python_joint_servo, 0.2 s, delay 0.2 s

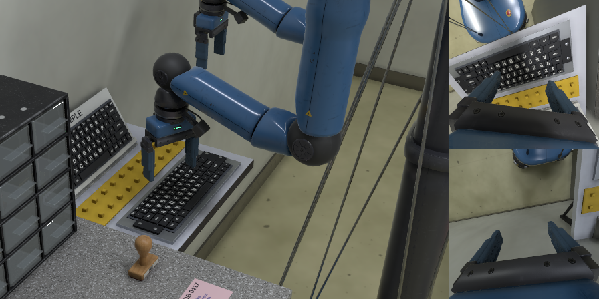R joints 6 14 97 0 -111 -6, 511 -260 146, 0 0 -100, 0 100 0, 94. L joints -7 -6 110 0 -104 -22, 395 175 88, 1 0 -100, 49 87 0, 94. Torso joints 831. Base. Camera -233 1360 952, 33 -79 -52, -91 -42 5
right.servo_j([0.102, 0.243, 1.690, 0.000, -1.933, -0.102])
right.gripper.move(0.094)
left.servo_j([-0.128, -0.106, 1.922, 0.001, -1.810, -0.389])
left.gripper.move(0.094)
torso.move(0.831)
base.move(0.000, 0.000, 0.000)

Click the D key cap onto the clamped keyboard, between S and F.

left.servo_j([-0.157, -0.055, 1.911, -0.004, -1.851, 0.102])
